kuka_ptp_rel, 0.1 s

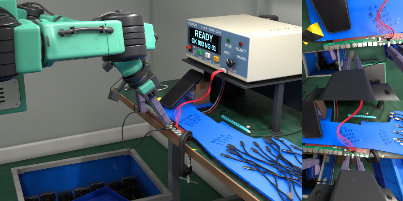R joints 87 -8 -105 56 -115 66 -103, 531 115 31, 52 -2 -86, -3 -100 0, 19. L joints 70 55 -83 101 71 -77 45, 518 242 23, 14 -1 -99, -4 -100 0, 11. Torso joints 685. Camera -1 -948 497, 40 86 -33, 91 -42 -1

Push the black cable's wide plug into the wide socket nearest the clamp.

R: PTP_REL {A1 0.17, A2 0.16, A3 0.07, A4 0.28, A5 0.07, A6 0.13, A7 0.03}
L: PTP_REL {A1 0.01, A2 -0.04, A3 0.00, A4 -0.06, A5 0.01, A6 -0.01, A7 -0.02}
L: GRIP(0.0)
